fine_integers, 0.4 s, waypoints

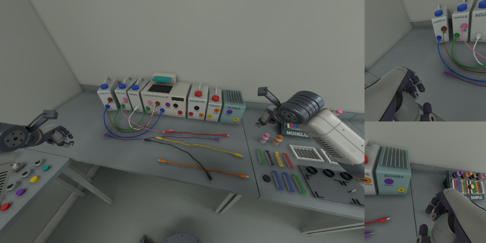R 531 -343 195, 19 22 -96, 74 -67 -1, 13, tips 17 28 106, 17 67 108, 6 44 74, -10 40 66, -21 39 60. L 453 462 167, 18 -23 -96, -78 -62 1, 13, tips 17 -27 106, 17 -67 108, 7 -43 74, -10 -40 66, -22 -39 60. Base. Head 0 43. Camera 133 0 580, 73 0 -68, 0 -100 0
53093,-34257,19544,-27324,-12137,-4032,1271,1671,2750,10597,1723,6670,10795,585,4372,7414,-1000,4047,6617,-2108,3935,5951,45295,46206,16688,26847,-12973,3957,1254,1737,-2747,10635,1733,-6657,10751,663,-4346,7437,-984,-3993,6604,-2152,-3934,5968,0,0,0,-3,7496

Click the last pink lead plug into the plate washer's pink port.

53076,-34223,19559,-27342,-12141,-4004,1252,1634,2709,10686,1694,6630,10785,581,4402,7438,-1004,4048,6579,-2074,3940,5964,45254,46209,16714,26847,-12973,4010,1315,1702,-2661,10634,1758,-6725,10712,663,-4355,7366,-985,-3993,6612,-2131,-3943,5967,-853,-3848,-2336,2,7496
